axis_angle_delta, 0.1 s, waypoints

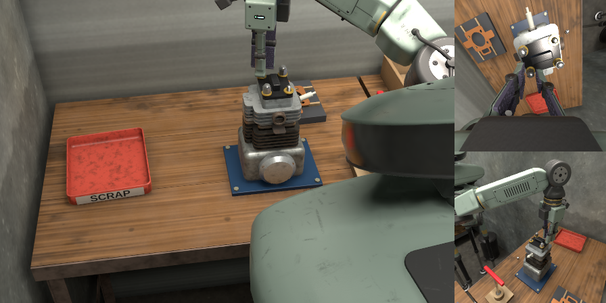R 749 -8 248, 0 0 -100, -90 44 0, 21. Base. Camera -133 288 846, 73 -19 -66, -26 -97 -2

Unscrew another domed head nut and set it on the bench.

position: -0.1 -0.1 0.1; rotation: 0.00 0.00 -1.00 16.4
base: 0.0 0.0 0.0
